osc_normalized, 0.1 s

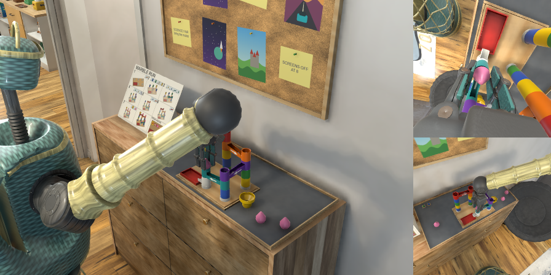R 656 -157 136, 0 0 -100, 100 -2 0, 34. Base. Camera -244 -1204 1026, 57 66 -49, 75 -67 -3

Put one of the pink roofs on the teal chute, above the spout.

[-0.002, 0.000, -0.015, 0.000, 0.000, 0.000, 1.00, 0.000, 0.000, 0.000]
